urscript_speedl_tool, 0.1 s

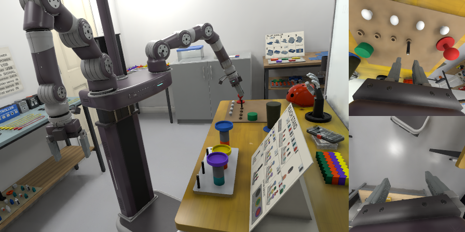R -405 382 713, 0 100 -1, 100 0 1, 94. L 380 506 1520, 38 92 -12, 31 -1 95, 32. Base. Camera 1364, -5 37 93, 99 13 0

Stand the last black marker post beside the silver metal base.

speedl(in_tool([0.000, 0.000, 0.000, 0.00, 0.00, 0.00]), a=5) # right
rq_move(0) # right
speedl(in_tool([0.035, -0.009, 0.093, 0.00, 0.00, 0.00]), a=5) # left
rq_move(169) # left
set_base([0.000, 0.000, 0.00])
